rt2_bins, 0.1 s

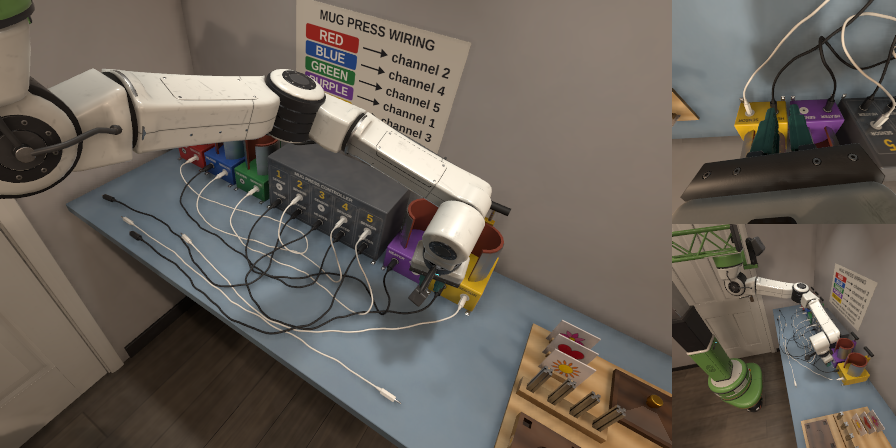R 770 -379 124, 34 5 -94, -17 99 -1, 19. Base. Camera 228 -443 736, 63 36 -69, 55 -83 8

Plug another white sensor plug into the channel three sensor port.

0 123 149 127 128 128 139 204 128 128 128
